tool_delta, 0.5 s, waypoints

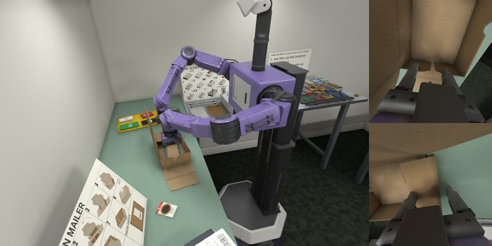R -161 678 1038, 2 100 -5, -32 6 94, 77. L -107 671 823, 0 100 0, 96 0 28, 62. Base. Camera 1555, -4 51 86, 100 7 0

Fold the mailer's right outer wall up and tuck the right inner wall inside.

R507486515493527499477 L499499508499500500501 B500500500
